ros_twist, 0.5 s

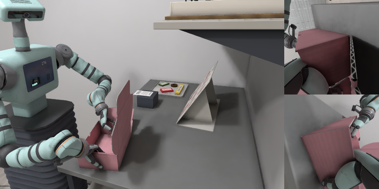R 503 -226 22, 50 5 -86, -11 99 -1, 4, tips 12 27 104, 14 43 104, 4 44 104. L 473 -4 37, 80 10 -59, -5 99 9, 11, tips 12 -18 104, 18 -43 106, 4 -42 104. Base. Camera 842 -782 578, -26 88 -39, 96 27 -3

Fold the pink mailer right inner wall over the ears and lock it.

right_twist: {linear: {x: 0.000, y: 0.000, z: 0.000}, angular: {x: 0.00, y: 0.00, z: 0.00}}
right_gripper: {position: 0.000}
right_thumb: {thumb_x: 0.000, thumb_y: 0.000, thumb_z: 0.000}
right_index: {index_x: 0.000, index_y: 0.000, index_z: 0.000}
right_middle: {middle_x: 0.000, middle_y: 0.000, middle_z: 0.000}
left_twist: {linear: {x: -0.001, y: 0.000, z: 0.000}, angular: {x: 0.00, y: 0.00, z: 0.00}}
left_gripper: {position: 0.067}
left_thumb: {thumb_x: 0.001, thumb_y: 0.044, thumb_z: -0.002}
left_index: {index_x: 0.000, index_y: -0.029, index_z: -0.002}
left_middle: {middle_x: 0.000, middle_y: -0.039, middle_z: 0.003}
cmd_vel: {linear: {x: 0.000, y: 0.000}, angular: {z: 0.000}}
